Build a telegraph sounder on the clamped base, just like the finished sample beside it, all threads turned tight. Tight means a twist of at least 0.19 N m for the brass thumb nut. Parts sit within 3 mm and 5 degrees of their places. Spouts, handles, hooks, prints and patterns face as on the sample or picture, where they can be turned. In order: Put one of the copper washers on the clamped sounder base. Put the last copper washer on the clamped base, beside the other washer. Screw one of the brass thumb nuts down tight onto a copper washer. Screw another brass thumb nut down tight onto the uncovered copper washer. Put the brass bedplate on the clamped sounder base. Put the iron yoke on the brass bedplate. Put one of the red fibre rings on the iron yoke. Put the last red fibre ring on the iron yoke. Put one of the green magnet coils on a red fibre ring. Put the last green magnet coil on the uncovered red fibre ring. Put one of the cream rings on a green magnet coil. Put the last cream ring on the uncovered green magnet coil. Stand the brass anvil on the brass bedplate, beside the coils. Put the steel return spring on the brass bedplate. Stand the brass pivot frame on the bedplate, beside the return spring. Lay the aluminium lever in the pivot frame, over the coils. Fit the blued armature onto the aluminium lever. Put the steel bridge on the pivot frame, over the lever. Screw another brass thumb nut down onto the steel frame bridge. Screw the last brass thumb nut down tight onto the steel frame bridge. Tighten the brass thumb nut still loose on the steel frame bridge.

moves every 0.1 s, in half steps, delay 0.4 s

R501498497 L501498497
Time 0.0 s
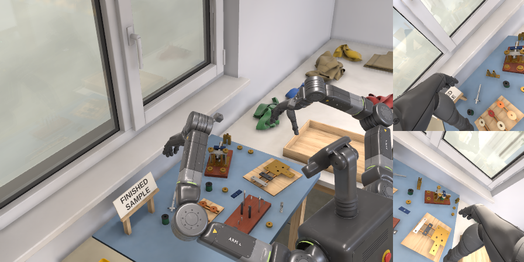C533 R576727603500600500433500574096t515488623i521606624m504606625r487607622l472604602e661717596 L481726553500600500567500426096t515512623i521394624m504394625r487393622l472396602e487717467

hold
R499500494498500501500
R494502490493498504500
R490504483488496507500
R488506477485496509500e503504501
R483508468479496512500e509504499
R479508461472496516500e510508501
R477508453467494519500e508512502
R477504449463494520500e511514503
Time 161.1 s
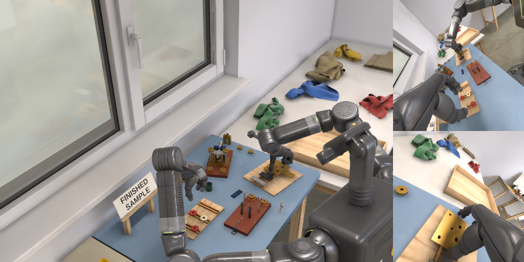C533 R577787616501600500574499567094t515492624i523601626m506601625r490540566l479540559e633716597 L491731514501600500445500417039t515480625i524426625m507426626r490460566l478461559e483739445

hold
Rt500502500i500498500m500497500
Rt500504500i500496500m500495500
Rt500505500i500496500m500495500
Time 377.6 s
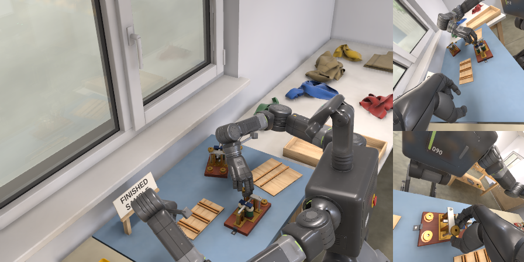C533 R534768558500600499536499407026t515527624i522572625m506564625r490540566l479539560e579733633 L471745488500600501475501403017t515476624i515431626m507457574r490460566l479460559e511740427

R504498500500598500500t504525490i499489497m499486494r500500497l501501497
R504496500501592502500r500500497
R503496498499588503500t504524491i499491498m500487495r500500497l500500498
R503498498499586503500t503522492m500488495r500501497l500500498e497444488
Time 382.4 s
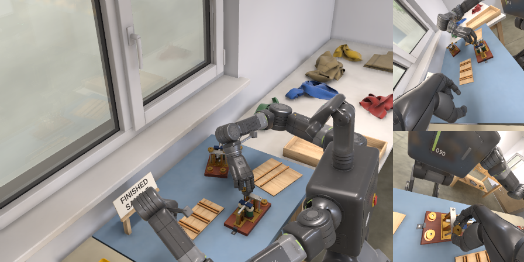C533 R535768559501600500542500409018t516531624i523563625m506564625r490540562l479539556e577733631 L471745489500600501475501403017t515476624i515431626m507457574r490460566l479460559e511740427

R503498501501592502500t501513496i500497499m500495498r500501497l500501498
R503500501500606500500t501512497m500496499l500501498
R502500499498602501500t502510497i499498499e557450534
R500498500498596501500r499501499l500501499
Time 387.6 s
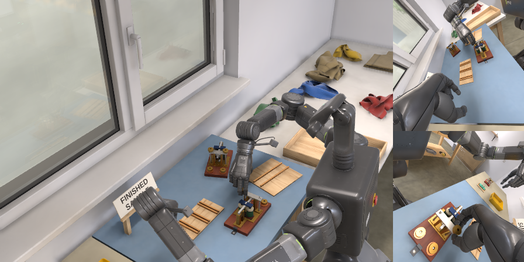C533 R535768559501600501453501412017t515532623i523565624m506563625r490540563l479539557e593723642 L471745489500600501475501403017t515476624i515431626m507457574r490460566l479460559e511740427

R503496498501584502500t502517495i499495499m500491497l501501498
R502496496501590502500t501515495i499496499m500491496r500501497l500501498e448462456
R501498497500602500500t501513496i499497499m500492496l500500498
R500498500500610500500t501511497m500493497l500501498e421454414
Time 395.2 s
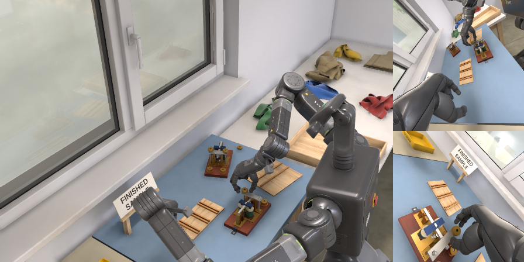C533 R535768559500600500400500499032t515524624i524570626m506570625r490541563l478539558e588701632 L471745489500600501475501403017t515476624i515431626m507457574r490460566l479460559e511740427

R501498502498422501500
R501498502500424500500e490566515
R501498502500418500500e468604505
R501500502500406500500e453610491
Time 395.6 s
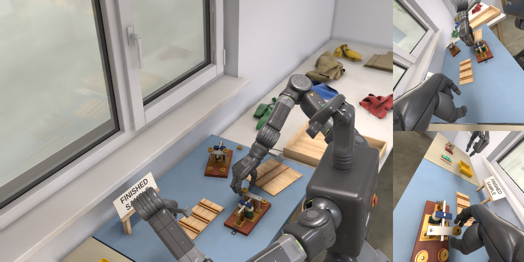C533 R535768559500600500420501440032t515523624i524570626m506570625r490541566l479539559e596708640 L471745488500600501475501403017t515476624i515431626m507457574r490460566l479460559e511740427

R503502501500408500500t500504500i500494499m500496500
R503498501498426501500t500505500
R504496500500450500500i500494500m500495500
R504498500500476500500t500504500i500501500m500496500
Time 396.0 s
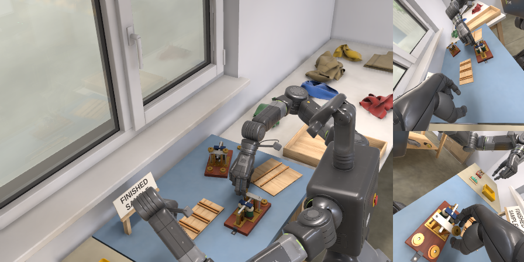C533 R535768559501600500468501405032t515523624i524570626m506570625r490541566l479539560e591726641 L471745488500600501475501403017t515476624i515431626m507457574r490460566l479460559e511740427

Rt501505499i499497499m500499499
Rt501515496i499492498m500496498r500500497l500500498
R504498502t502523492i499487496m500492496
Rt503525491i499485495m500491496r500500497l501500497
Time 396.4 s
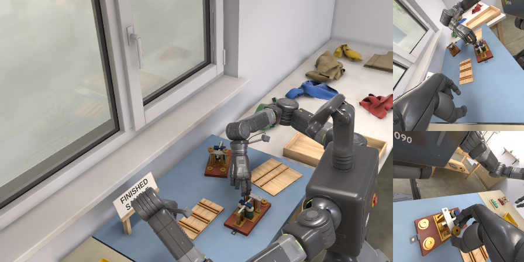C533 R535768558500600500506500400024t515527625i524567626m506564625r490541566l479539560e584731637 L471745488500600501475501403017t515476624i515431626m507457574r490460566l479460559e511740427

Ri499483495m500490496r500500497
Rr500500497l501500497
Rm499492498r500500497
Rt502522493i499485496m499494498r500500497l500500498
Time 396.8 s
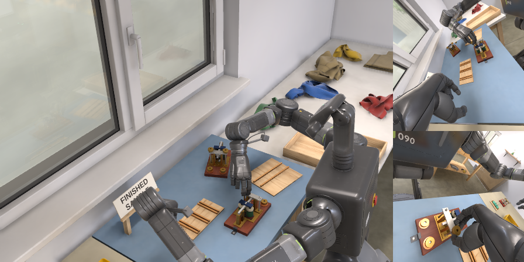C533 R535768559500600499506499400020t515531624i523568626m506562624r490541563l479539557e584731637 L471745488500600501475501403017t515476624i515431626m507457574r490460566l479460559e511740427

Rt502520493i499487496m499495498l500500498
Rt501518494i499488496m500496498r500501498
R507498500502506499500t501514496i499490497m500498499l500501498
R507498500502522499500t501513496r499501498
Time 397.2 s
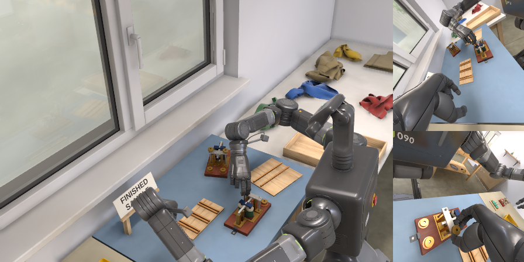C533 R534768559500600499505499400018t515531624i523567626m506561624r491540559l479539554e584731637 L471745488500600501475501403017t515476624i515431626m507457574r490460566l479460559e511740427

R507498500503544501500e527480519
R506500499501570502500r499501499l500501499e543458526
R504498500501588502500
R504498500500592500500t503515496m500493498r500502499l500501500e535442512
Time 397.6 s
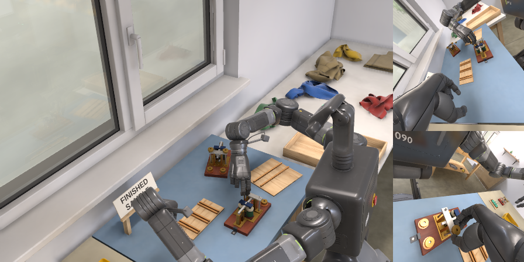C533 R535768559500600500498500400019t515530624i523566625m506562624r490541557l479540552e586731638 L471745488500600501475501403017t515476624i515431626m507457574r490460566l479460559e511740427

R502498499498588501500
R502498499498584501500t504516495i499493498l500501500e511442496
R503498501499582503500
R503498498501582502500t504514496i499494499m500494498e476452475
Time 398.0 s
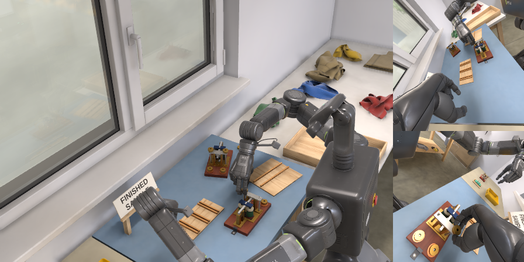C533 R535768559501600501445501416017t513531624i523564625m506563624r490542556l478541551e594721642 L471745488500600501475501403017t515476624i515431626m507457574r490460566l479460559e511740427

R502498499500588500500t504513496
R502498499500598500500t504512497m500495498
R502498499500608500500t503511497i499495499e426456426
R502498499500612500500t503510498m500496499
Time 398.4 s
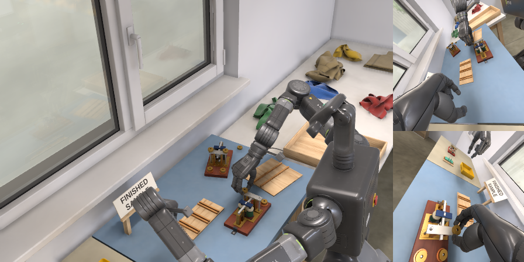C533 R535768559500600500408500462017t514531624i524564625m506562625r490543556l478542551e593711639 L471745488500600501475501403017t515476624i515431626m507457574r490460566l479460559e511740427

R502498499501616502500i499496499m500497499e422462400
R502498499501616502500t510509498i499497499m500498499
R501496497500618500500t512506499m500500499e448458396
R500496496500616500500t513504500i500496499m500500501r500499501l501499501e469438393
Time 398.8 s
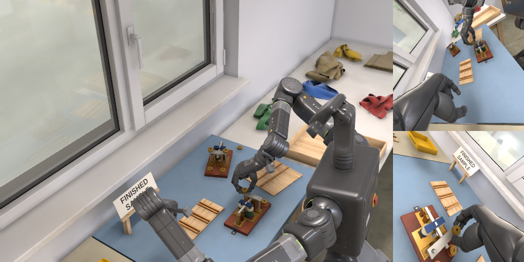C533 R535768559501600499406501535017t510530624i524563625m506562624r490543556l478542551e580703626 L471745488500600501475501403017t515476624i515431626m507457574r490460566l479460559e511740427

R498496492501610502500t508501501i500498500m500500501e480442400
R497498495500584500500t499502500i500499500m500499500r500501500l500501500e480492451
R497498499498556501500t496501499i500501500m500500499r500501499l500501499e478526487
R499500503497526499500t497500499i500501500m500501499
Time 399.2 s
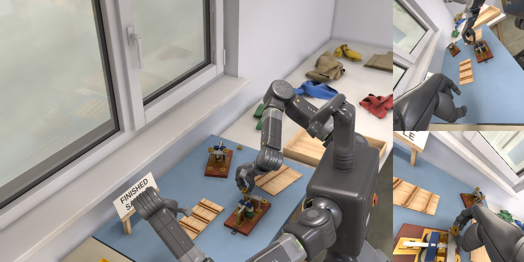C533 R536768560500600500462500592015t508532623i523563625m506560624r490543556l478542551e569694605 L471744489500600501475501403017t515476624i515431626m507457574r490460566l479460559e511740427

Rt499499499i500502499m500501499
Rt501498500i500503500m500502500
Rt504494501i500505500m500506501r500499502l500499502
Rt508493501m500506501r500500504
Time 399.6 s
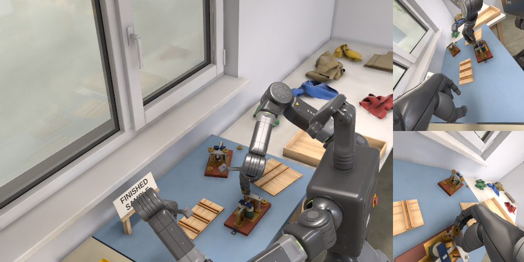C533 R535768559500600500504500600017t504531623i523564626m506562624r490543556l478542551e566695599 L471745488500600501475501403017t515476624i515431626m507457574r490460566l479460559e511740427

R503498501t508496501r500499504l501498505
Rt506499501m500502501r500497504l501497504
Rt504500501r500497504l501499505
Rm500501500r500498504l500500504
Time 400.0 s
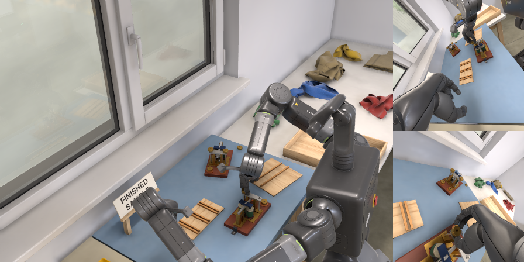C533 R535768559500600500505500600028t508525623i523569625m506567624r490543558l478541552e566695599 L471745488500600501475501403017t515476624i515431626m507457574r490460566l479460559e511740427

Rr500500502
R503498501500496500500r500500502
R503498501500480500500e505490497
R503498501500458500500r500500502e516474500
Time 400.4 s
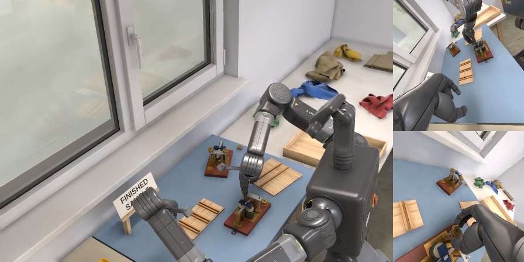C533 R535768559500600500505500600031t514524625i523570625m506569625r490540563l479539558e566695600 L471745488500600501475501403017t515476624i515431626m507457574r490460566l479460559e511740427

R503498501500424500500
R503498501500398500500
R504498502498388501500
R504498502498384501500
